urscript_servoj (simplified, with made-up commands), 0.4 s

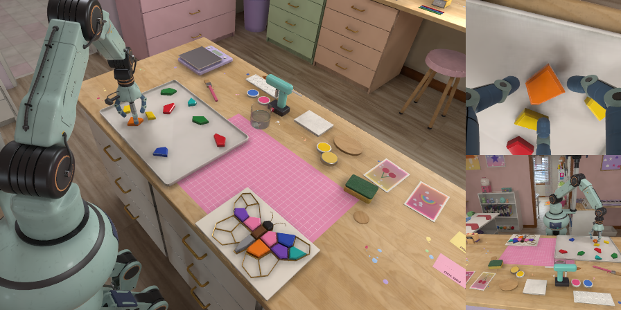R joints -45 45 90 -9 39 -20, 370 394 42, 0 -1 -100, 32 95 -1, 65, tips 0 -40 147, 35 20 147, -35 20 146. Torso joints 270. Base. Camera -37 -645 891, 47 52 -71, 75 -66 2
servoj([-0.7810, 0.7922, 1.5733, -0.1624, 0.6879, -0.3442])
rq_move(139)
set_thumb([0.000, -0.040, 0.147])
set_index([0.035, 0.020, 0.147])
set_middle([-0.035, 0.020, 0.146])
set_torso([0.270])
set_base([0.000, 0.000, 0.0000])

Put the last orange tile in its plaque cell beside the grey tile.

servoj([-0.7787, 0.7984, 1.5756, -0.1593, 0.6755, -0.3464])
rq_move(154)
set_thumb([0.000, -0.035, 0.147])
set_index([0.031, 0.018, 0.147])
set_middle([-0.031, 0.018, 0.146])
set_base([0.000, 0.000, -0.0001])
